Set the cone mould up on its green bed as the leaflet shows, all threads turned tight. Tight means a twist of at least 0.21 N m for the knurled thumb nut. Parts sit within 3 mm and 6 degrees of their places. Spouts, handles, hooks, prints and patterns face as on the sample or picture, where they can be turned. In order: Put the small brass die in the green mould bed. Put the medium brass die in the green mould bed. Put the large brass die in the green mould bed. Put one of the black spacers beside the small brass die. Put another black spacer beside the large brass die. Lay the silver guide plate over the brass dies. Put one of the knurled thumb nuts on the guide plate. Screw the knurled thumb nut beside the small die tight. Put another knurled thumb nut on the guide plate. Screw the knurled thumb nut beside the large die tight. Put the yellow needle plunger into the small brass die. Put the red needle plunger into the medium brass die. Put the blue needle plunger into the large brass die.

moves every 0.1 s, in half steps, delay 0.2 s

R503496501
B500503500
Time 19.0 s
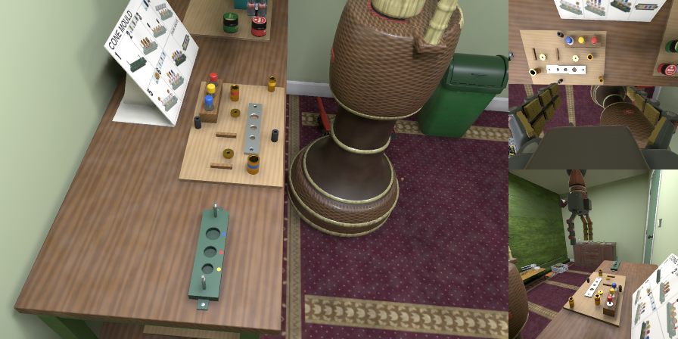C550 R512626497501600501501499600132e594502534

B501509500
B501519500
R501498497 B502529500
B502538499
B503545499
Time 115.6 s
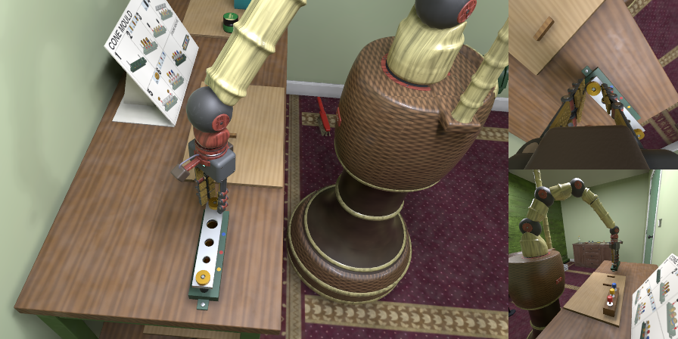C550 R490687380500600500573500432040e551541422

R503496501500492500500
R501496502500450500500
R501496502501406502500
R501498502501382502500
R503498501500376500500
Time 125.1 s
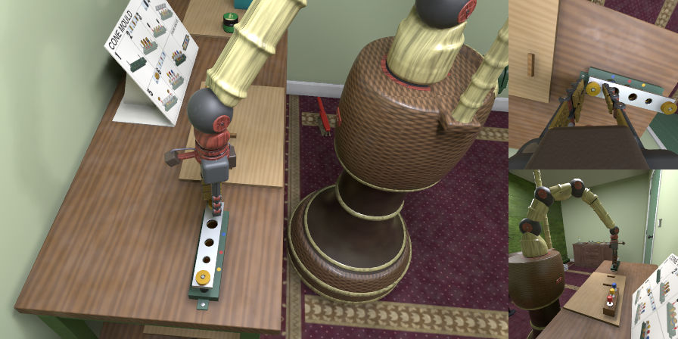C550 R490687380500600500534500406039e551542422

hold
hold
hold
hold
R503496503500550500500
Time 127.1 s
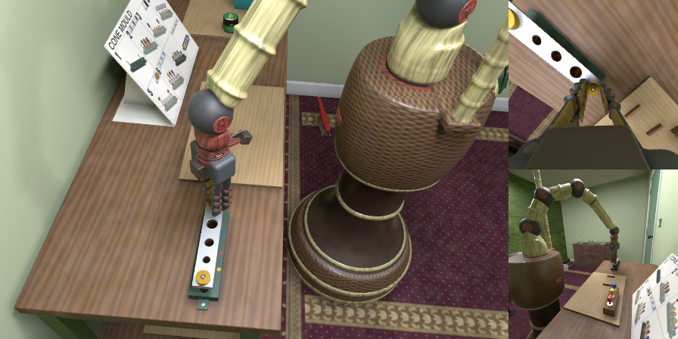C550 R490688381501600501455499589028e551542421

R498496501498624501500
R496496501498624501500
R496496501498624501500
R496496501499624503500
R497496503501624502500
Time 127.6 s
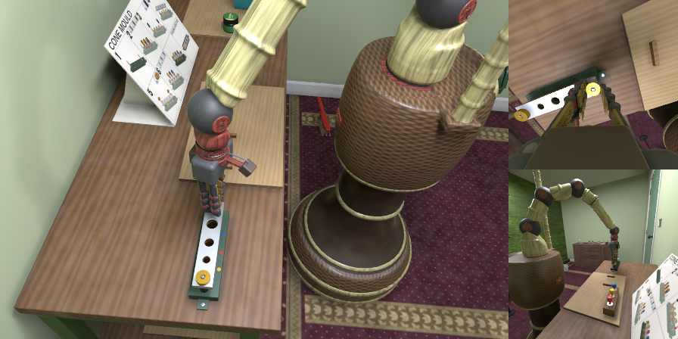C550 R490688380501600500569499572028e550542422

R497496503500624500500
R499496503498624501500
R499496503499624503500
R500496504501624502500
R500496504500616500512
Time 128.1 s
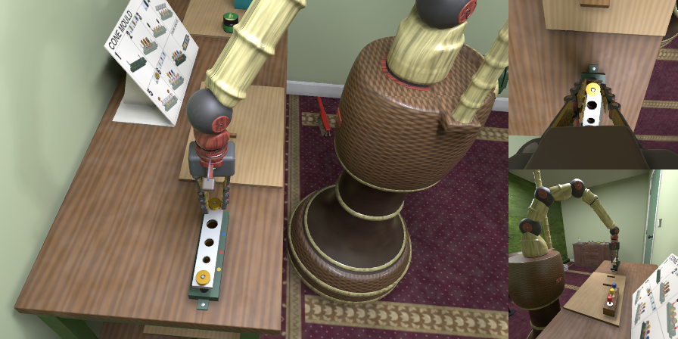C550 R490688380500600500595500469028e551542422

R500496504500574500500
hold
hold
R503496501
hold
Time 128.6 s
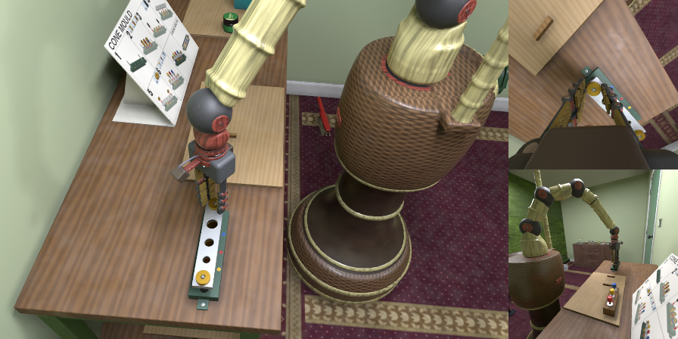C550 R489688381500600500573500432040e550542422

R503496501500492500500
R503496501500452500500
R501496504501406502500
R501496504501382502500
R503496501500376500500
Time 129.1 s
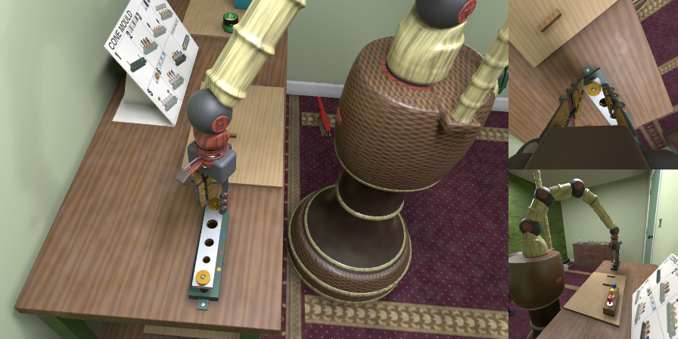C550 R490688380500600500596500470040e551542422

R503496501500376500500
R503496501500376500500
R503496503501378502500
R501496502501378502460
R501496502500376500500
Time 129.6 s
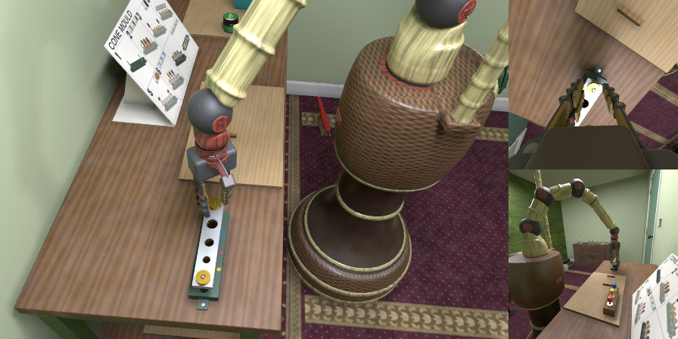C550 R490688380500600500576500565040e551542422

R501496502500384500500
R503496503500426500500
R503496503
hold
hold
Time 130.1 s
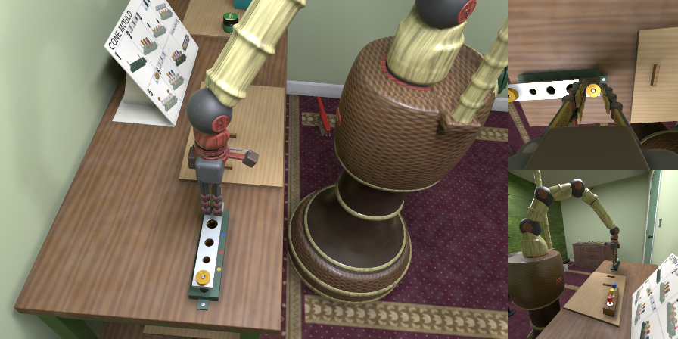C550 R490688380500600500508500600028e551542422

hold
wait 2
R504494500
hold
hold
R504494500500534500500
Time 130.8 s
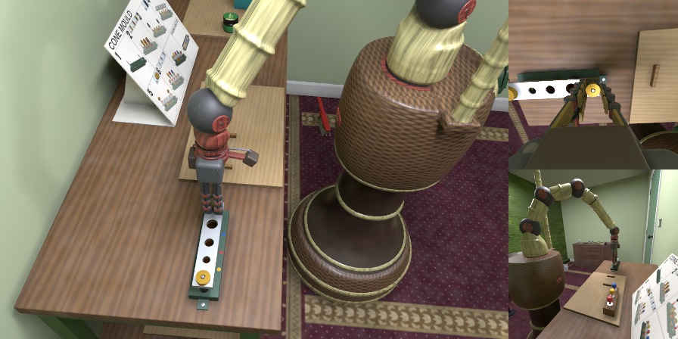C550 R490688380500600500509500600028e551542422

R503494501500568500500
R503494501500584500500
R502496499500584500500
R502496499500584500500
R502496499498584501500
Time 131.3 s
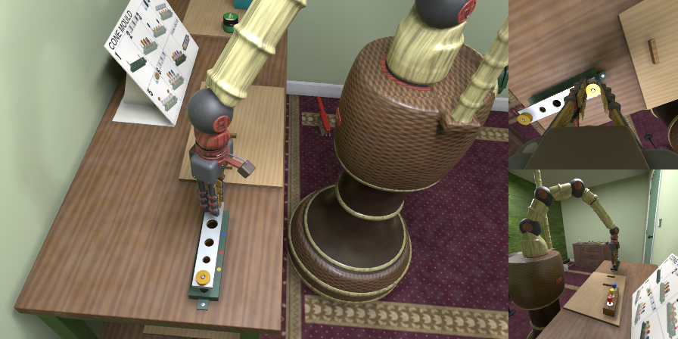C550 R490688381500600501564500577028e551542422

R502496499497580499500
R502494499497574499500
R502494499498572501500
R502494499500570500500
R502494499500570500500
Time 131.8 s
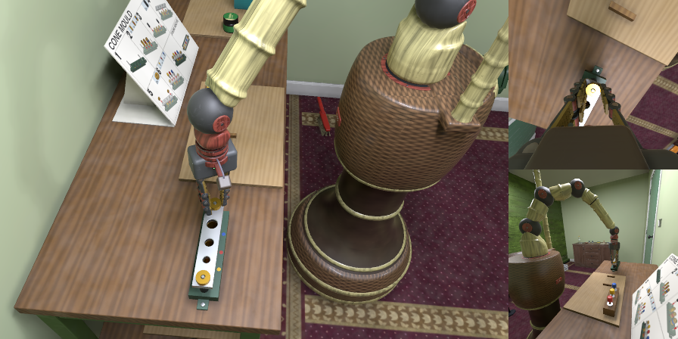C550 R490688381500600500597500525028e551542422

R500494500497568499500
R501494504498554501500
R501494504498540501500
R501494502500524500500
R501494502500516500500
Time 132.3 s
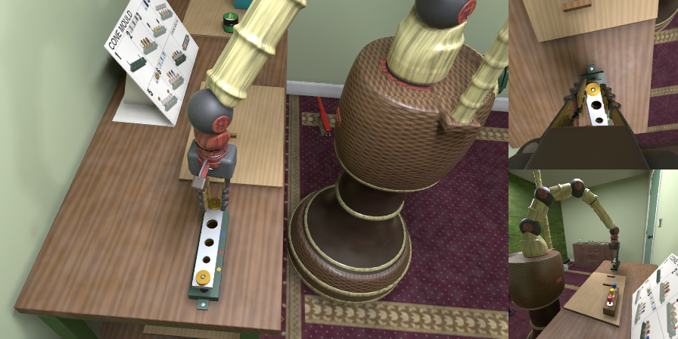C550 R490688380500600500596500472028e551542422

hold
hold
hold
R501494502500518500500
R501494502500534500500
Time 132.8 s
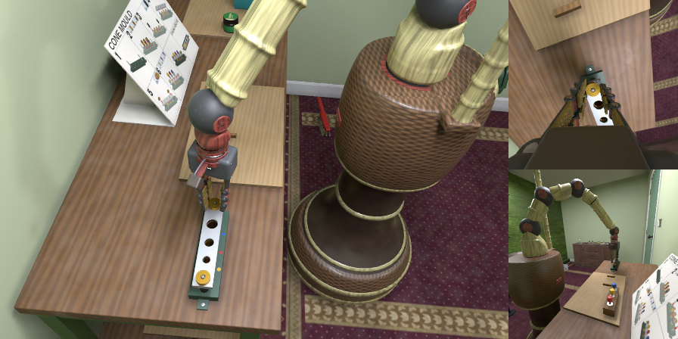C550 R490688380500600500594500466028e551542422

R501494502500532500500
R501494504500518500500
R501494502500508500500
hold
hold
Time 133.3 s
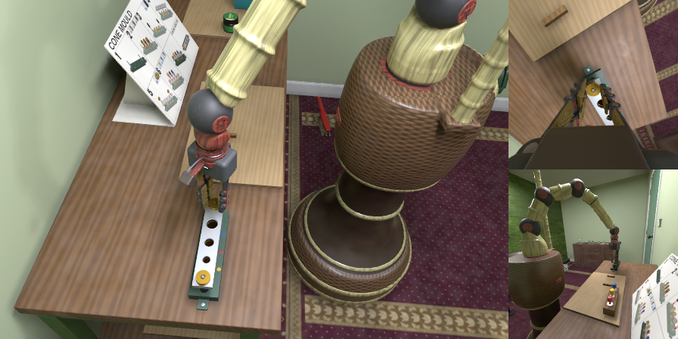C550 R490688380500600500586500450028e551542422

R503494501501502502511
hold
hold
hold
R503496503500500500500
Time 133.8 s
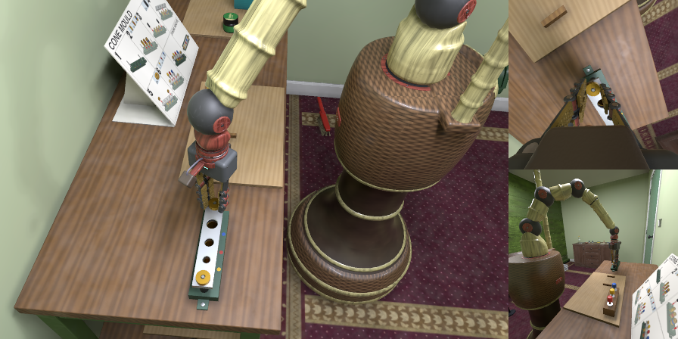C550 R490687380500600500586500449034e551542422

hold
R501494504
R501474504500498500500
R502454510500492500500
R501446534498468501500
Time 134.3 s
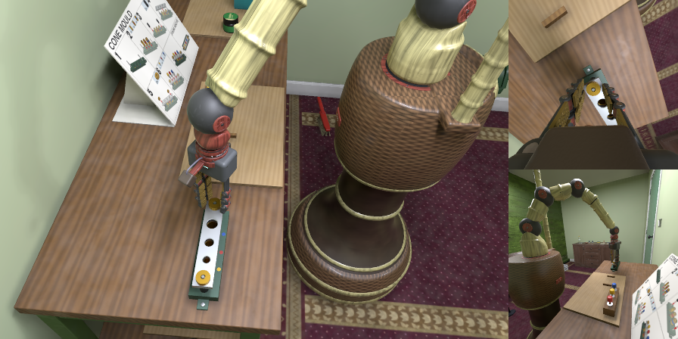C550 R490686380500600500586500450039e551541422

R498456561500442500500
R496472577500426500500
R495486584502422499500
R495494586502420499500
R494492582501418502500
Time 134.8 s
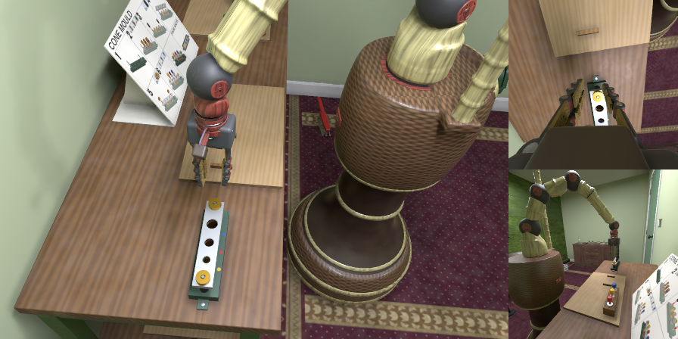C550 R489677395500600500600500497039e554533432

R497492583501418502500
R497492585503418501500
R497494585502418499500
R495492584502418499500
R495492584503418501500
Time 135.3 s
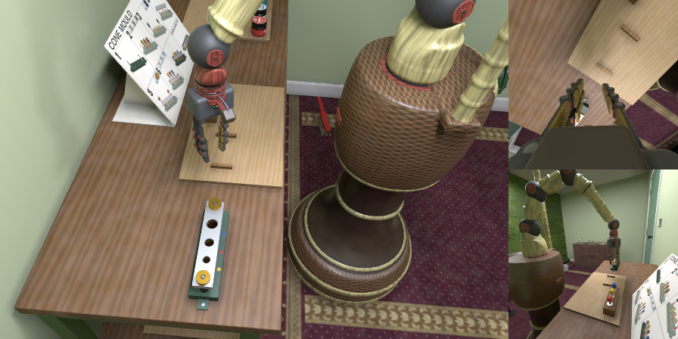C550 R487676419500600499570500571039e554529443

R495492584503418501500
R497492585503418501500
R497494583503418501500
R495494584502418499500
R495492584502418499500
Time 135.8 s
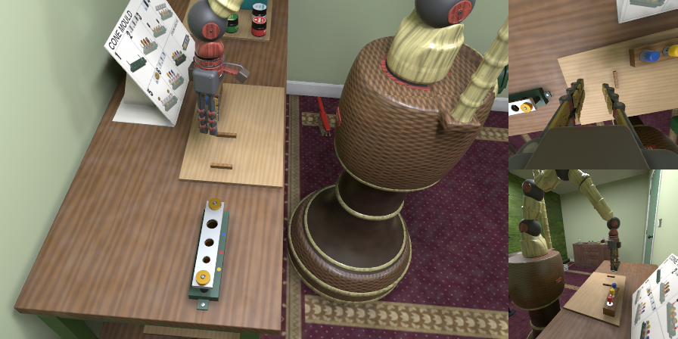C550 R485675441500600500503500600039e554527454

R495492584501418502500
R497492585501418502500
R497494585503420501500
R495494584503420501500
R495494584503418501500
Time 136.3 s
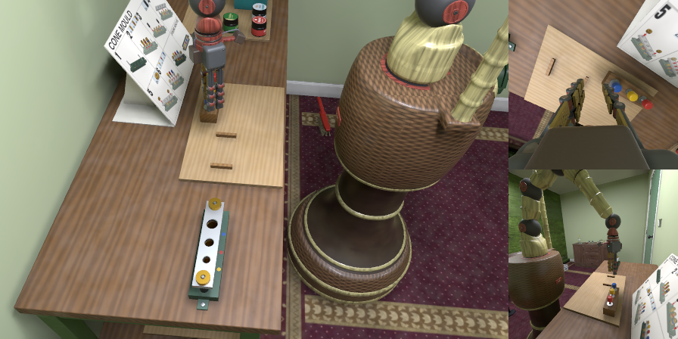C550 R483674463500600499435500576039e553526465

R497494583503418501500
R498498581502420499500
R497504574502426499500
R496516555503446501500
R498524533503468501500
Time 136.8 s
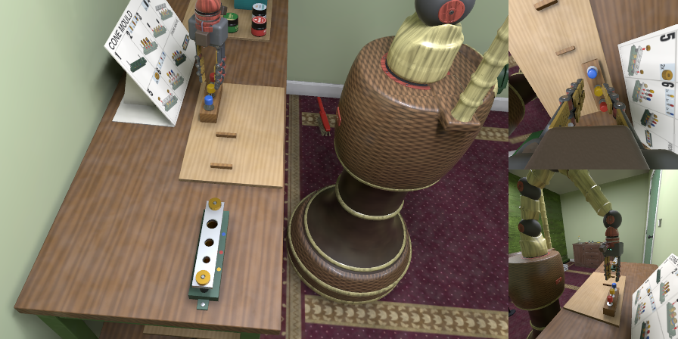C550 R481675483501600499401501516039e552527475

R503518512
hold
R502496499501500502500
hold
hold
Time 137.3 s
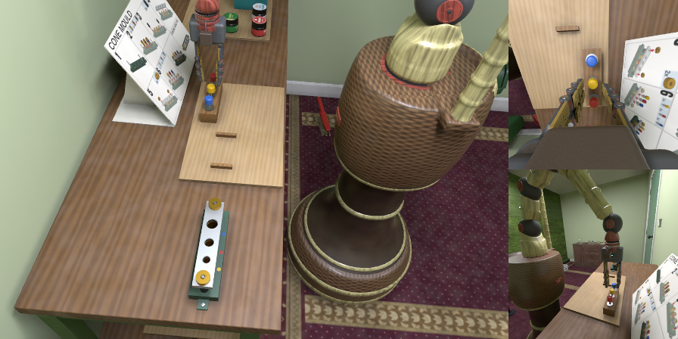C550 R481678486500600500400500507039e550529477

R501510504
R501522504
R503530503
R503530501500500500475
R503528501
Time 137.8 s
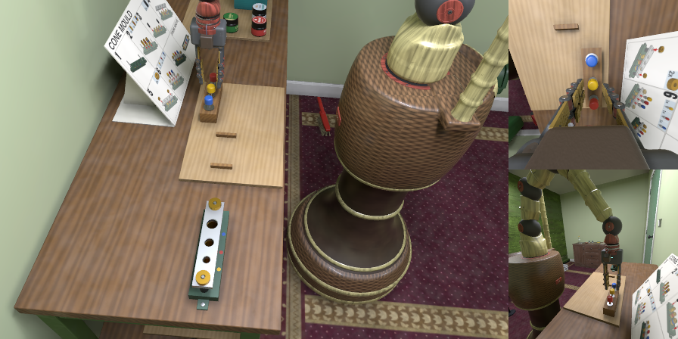C550 R481683486500600500400500507039e548532478

R502522499
hold
R503500501
hold
R503498501
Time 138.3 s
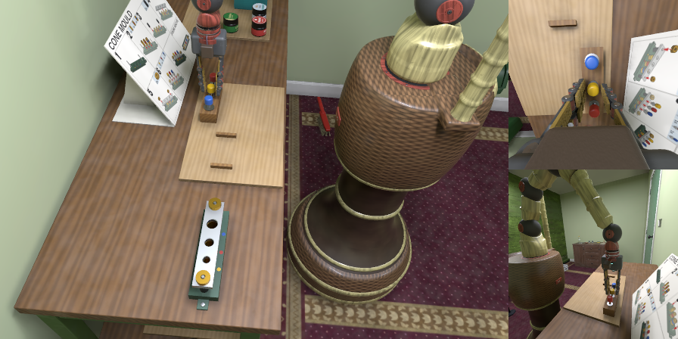C550 R481688486500600500400500507025e546535478

hold
hold
R502476499
R502450499
R500416500
